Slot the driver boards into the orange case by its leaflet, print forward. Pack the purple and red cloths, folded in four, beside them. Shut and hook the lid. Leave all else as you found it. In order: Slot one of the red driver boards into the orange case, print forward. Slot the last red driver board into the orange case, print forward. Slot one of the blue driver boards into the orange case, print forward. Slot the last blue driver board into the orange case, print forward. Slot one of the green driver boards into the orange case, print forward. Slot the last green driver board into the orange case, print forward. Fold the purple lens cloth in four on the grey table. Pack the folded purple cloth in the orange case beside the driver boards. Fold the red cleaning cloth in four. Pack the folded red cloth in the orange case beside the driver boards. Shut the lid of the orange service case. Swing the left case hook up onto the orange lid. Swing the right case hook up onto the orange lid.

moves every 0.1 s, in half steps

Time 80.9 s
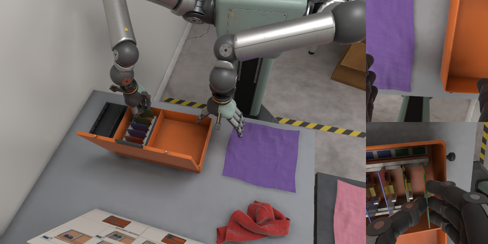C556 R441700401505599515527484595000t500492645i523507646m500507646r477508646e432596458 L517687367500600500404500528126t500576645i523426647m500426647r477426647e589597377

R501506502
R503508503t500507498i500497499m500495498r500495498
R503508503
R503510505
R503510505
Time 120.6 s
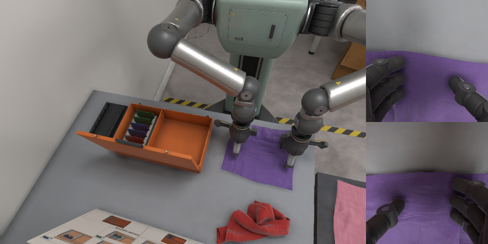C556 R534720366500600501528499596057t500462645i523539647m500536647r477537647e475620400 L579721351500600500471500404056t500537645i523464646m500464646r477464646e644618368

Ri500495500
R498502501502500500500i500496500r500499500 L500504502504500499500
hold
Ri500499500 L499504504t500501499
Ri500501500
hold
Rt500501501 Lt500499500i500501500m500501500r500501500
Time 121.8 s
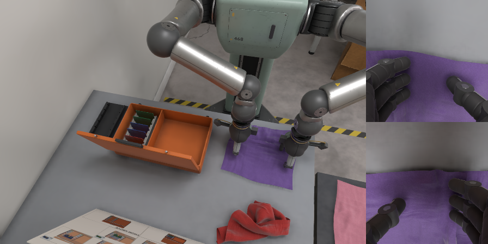C556 R534718366501600503528497596056t500463645i523536647m500536647r477537647e475618401 L579721350500600502471501404043t500533645i523472646m500473647r477473646e643618368

R500486502 Lt500502500i500511500m500511500r500511500
R500492502t500499499 Lt500491498i500502499m500503499r500502499
Lt500499500i500500501m500501500r500500501
Lt500495500i500502500m500502500r500502500
Lt500496500m500504500r500504500
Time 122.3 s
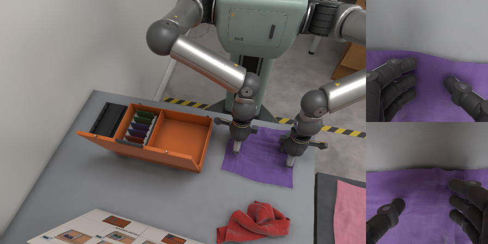C556 R534716366501600503528497596057t500462645i523536647m500536647r477537647e475617401 L579721351500600502471502404033t500531645i523479647m500480646r477480647e643618368

Li500505500r500505500
Li500505500m500504500r500505500
Lt500495500i500505500m500504500r500505500
Lt500501500i500505500m500504500r500505500
Lt500501500i500505500m500504500r500505500
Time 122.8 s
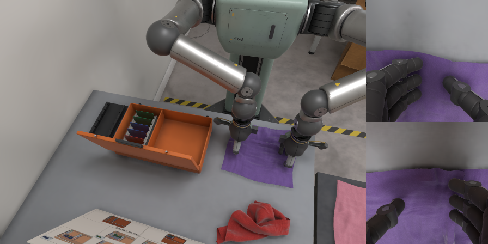C556 R534716366501600503528497596057t500462645i523536647m500536647r477537647e475617401 L579721350500600502471502404026t500530645i523486647m500486646r477487647e643618368

Li500505500m500504500r500505500
Li500505500m500504500r500505500
Li500505500m500504500r500505500
Li500505500m500504500r500505500
Li500505500m500504500r500505500
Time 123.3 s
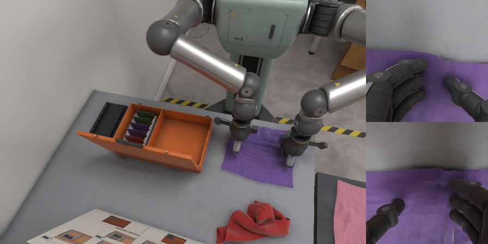C556 R534716366501600503528497596057t500462645i523536647m500536647r477537647e475617401 L579721351500600502471502404022t500531645i523492647m500492646r477494647e643618368

Li500506500m500505500r500505500
Li500506500m500505500r500505500
Lm500505500
Lt500496500i500503499m500501500r500502499
Lt500487497i500507497m500505497r500506497
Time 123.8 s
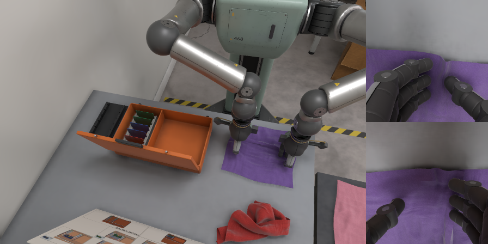C556 R534716366501600503528497596057t500462645i523536647m500536647r477537647e475617401 L579721351500600502471502404016t500531645i523498647m500498647r477500647e643618368

Lt500478493i500510494m500509495r500510494
Lt500476492i500511494m500510495r500511494
Li500509496m500509496
Lt500486495r500503499
Lt500486495i500502500m500510497
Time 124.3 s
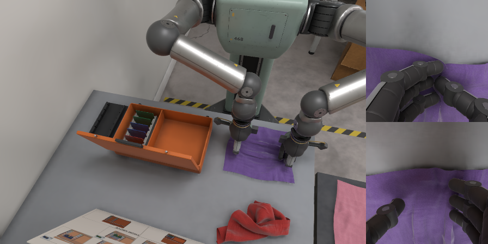C556 R534716366501600503528497596057t500462645i523536647m500536647r477537647e475617401 L579722351500600503471503404000t500518642i523510641m500501644r477511641e643618368

Lt500486494i500501500
Lt500485494m500511496
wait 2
Lt500487494i500498500m500508496r500498500
Lt500496498i500485504m500494500r500485504
Lt500507501i500469505m500483501r500468505
Lt500513503i500465505m500477502r500464505
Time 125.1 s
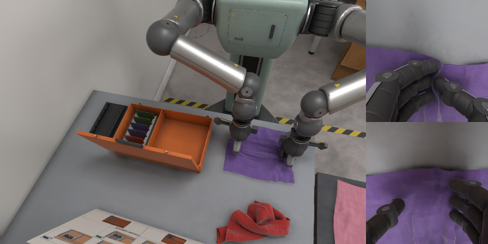C556 R534716366501600503528497596057t500462645i523536647m500536647r477537647e475617401 L579722351500600503471503404003t500517642i523498644m500497645r477498644e643618368

Lt500515503m500471501
Lt500514503i500478501m500476500r500481501
Lt500513502i500484500m500487500
Lt500512502i500488500m500497501r500497500
Lt500511502i500499500m500502501r500501500
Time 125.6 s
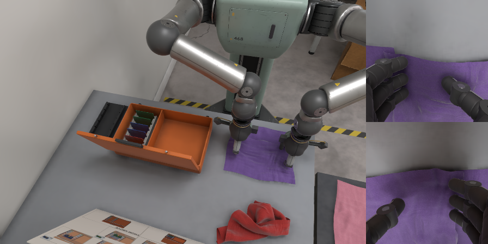C556 R534716366501600503528497596057t500462645i523536647m500536647r477537647e475617401 L579721351500600502471502404043t500529644i523466647m500468646r477469647e643618368

Lt500506502i500499500m500499500r500501500
Lt500497500i500503500m500501500r500502500
Lt500491498i500505499m500503499r500504499
Lt500489498i500506499m500505499r500505499
Lt500491498
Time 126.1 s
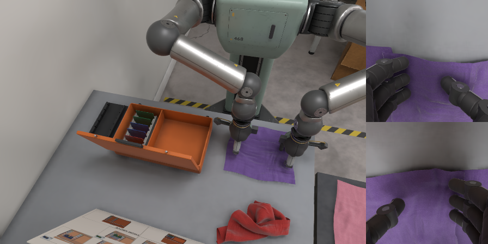C556 R534716366501600503528497596057t500462645i523536647m500536647r477537647e475617401 L579721351500600502471502404036t500525643i523470646m500471646r477473646e643618368

R499496504t500503500i500497500m500496500r500497500 L501496504t500496500
R500492508t500505500i500495500m500495500r500495500 L501488504
R502484517m500495500r500495500 L501474504t500501501
R504478528t500505500i500495500m500495500r500495500 L503462507498500500500t500510502i500499501m500498501r500496501
R505480532t500502500i500499500m500498500r500499500e494482509 L505462514
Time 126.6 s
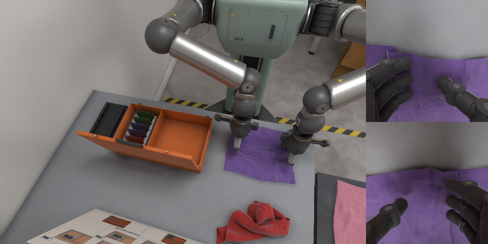C556 R535713369501600503528497596048t500466645i523531647m500531647r477532647e474616402 L580717351500600502471502404033t500523644i523471646m500473646r477474646e644616369

R503488523t500500501 L503478513t500508501
Rt500502500i500499500m500499500r500498500 Lr500499500
R498500501500500500500t500508499i500496499m500495499r500496499 L500500502
R498500500t500501500i500499500m500499500r500499500
Rt500501500r500499500
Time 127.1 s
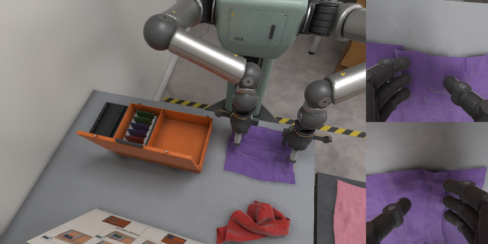C556 R535712371500600502528498596040t500471645i523528646m500528646r477529646e474614403 L580714352500600502471502404042t500531645i523470647m500472647r477471647e645614370

hold
R499498504t500502500i500498500m500497500r500498500 Lt500498500i500502500m500503500r500503500
R500498508t500501500i500499500m500499500r500499500 L503496507i500501500m500501500r500501500
R501498513t500508498i500496499m500496499r500497499 L505492514t500492498i500504499m500504499r500504499
R501498521t500502500i500498500m500498500r500498500 L511488523t500498500i500502500m500501500r500502500
